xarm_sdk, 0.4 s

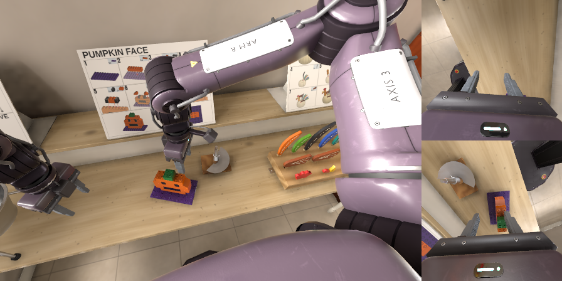R 426 -46 171, 0 0 -100, -86 51 -1, 56. L 426 279 128, 0 -1 -100, 88 -48 0, 56. Base. Camera 128 -24 606, 61 -22 -76, -34 -94 0
right.set_servo_cartesian([425.5, -46.4, 170.8, -179.7, -0.1, -120.8])
right.set_gripper_position(435)
left.set_servo_cartesian([426.4, 279.3, 128.4, 179.7, 0.3, 61.4])
left.set_gripper_position(435)
base.move(0.0, 0.0, 0.0)

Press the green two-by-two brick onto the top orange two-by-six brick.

right.set_servo_cartesian([425.2, -126.7, 186.4, -179.8, -0.3, -120.8])
right.set_gripper_position(698)
left.set_servo_cartesian([426.7, 278.9, 128.6, 179.7, 0.2, 61.4])
base.move(0.1, 0.1, 0.0)
